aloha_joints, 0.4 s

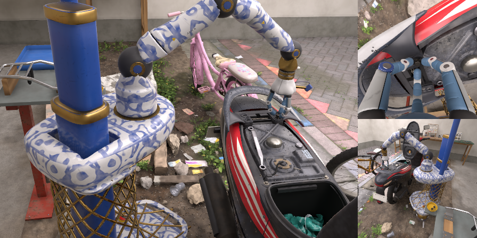R joints 36 50 0 78 0 52 143, 508 -330 62, 0 1 -100, -100 0 0, 21, tips 0 -18 147, 16 9 147, -16 9 147. Torso joints 477. Base. Camera -696 -799 705, 68 55 -49, 64 -77 3
[0.636, 0.874, 0.001, 1.366, 0.001, 0.909, 2.504, 0.15, 0.000, -0.018, 0.147, 0.016, 0.009, 0.147, -0.016, 0.009, 0.147, 0.477, 0.000, 0.000, 0.000]

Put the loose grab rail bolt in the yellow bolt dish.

[0.580, 0.883, -0.090, 1.374, 0.092, 0.891, 2.807, 0.08, 0.000, -0.013, 0.147, 0.012, 0.007, 0.147, -0.011, 0.006, 0.147, 0.478, 0.000, 0.000, 0.000]
